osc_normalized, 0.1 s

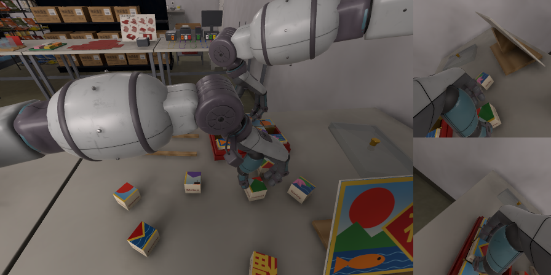R 749 -350 85, -6 12 -99, -20 -97 -11, 39, tips 21 28 153, 30 88 155, 6 88 155. L 483 -246 62, 0 0 -100, 11 99 0, 51, tips 21 -22 153, 30 -94 155, 6 -94 154. Base. Camera 267 -28 430, 73 -25 -63, -33 -94 0

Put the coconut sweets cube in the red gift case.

[0.000, -0.003, -0.011, 0.000, 0.000, 0.000, 0.58, 0.000, 0.000, 0.000, 0.000, 0.000, 0.000, 0.000, 0.000, 0.000, -0.001, 0.002, -0.011, 0.000, 0.000, 0.000, 0.14, 0.000, 0.000, 0.000, 0.000, 0.000, 0.000, 0.000, 0.000, 0.000, 0.000, 0.000, 0.000]
